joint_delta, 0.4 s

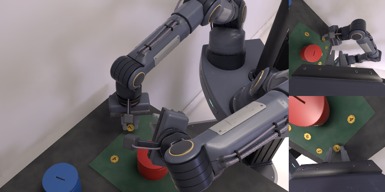R joints -53 72 -27 42 10 81 132, 500 199 48, 1 0 -100, 100 -6 1, 23. L joints 50 23 30 69 25 100 140, 452 334 232, 7 -84 -55, -38 -53 76, 13. Torso joints 443. Camera 551 756 819, -11 -65 -75, -99 17 0

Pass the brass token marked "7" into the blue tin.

R455377502609507408494496 L490490500557504450490500
